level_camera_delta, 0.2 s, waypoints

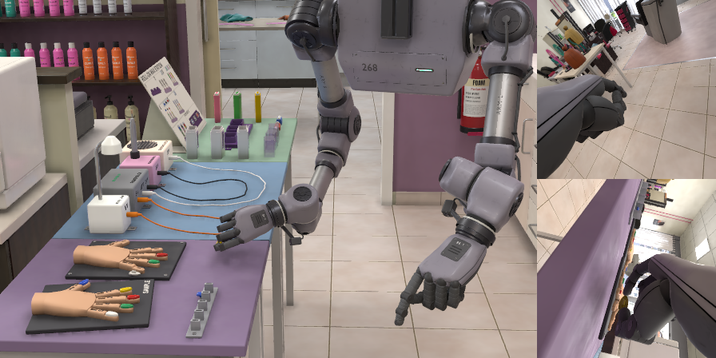R -138 706 1763, -87 40 30, -38 -13 -92, 11, tips 15 28 108, 22 62 110, 5 44 67, -12 41 60, -27 39 54. L 249 614 1199, -12 99 1, 76 9 65, 0, tips 27 -83 88, 26 -110 121, 5 -41 64, -11 -37 59, -27 -37 55. Base. Camera 739, -1 30 95, 100 2 0

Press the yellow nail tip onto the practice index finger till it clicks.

R500509500501502511489t501504499i500497499m500500500r500500500l500500500 L499500500t500500500i500499500m500501500r500501501l501501501 B500500500
